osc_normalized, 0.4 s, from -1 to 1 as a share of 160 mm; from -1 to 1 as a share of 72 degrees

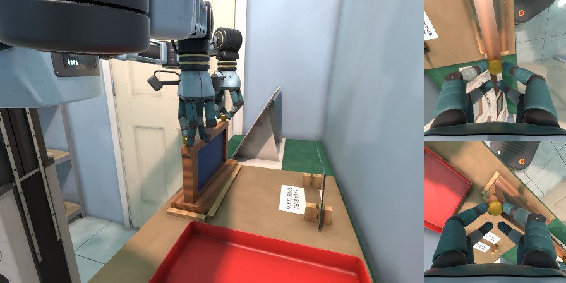R 375 -81 197, 0 -1 -100, -30 95 0, 21, tips 19 -18 131, 19 19 131, -19 12 129, -19 -12 129. L 468 176 197, 0 -1 -100, -84 54 0, 20, tips 19 18 130, 19 -18 130, -19 -10 128, -19 10 128. Base. Camera 387 -546 328, 4 95 -29, 100 -5 -1

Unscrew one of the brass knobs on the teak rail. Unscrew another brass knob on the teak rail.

[-0.015, 0.026, 0.001, -0.001, 0.002, 0.226, 0.92, 0.000, 0.018, -0.007, 0.000, -0.027, -0.012, 0.000, -0.025, -0.012, 0.000, 0.025, -0.012, -0.031, 0.011, 0.001, 0.000, 0.002, 0.226, 0.92, 0.000, -0.020, -0.004, 0.000, 0.024, -0.007, 0.000, 0.014, -0.007, 0.000, -0.014, -0.007, 0.000, 0.000, 0.000]
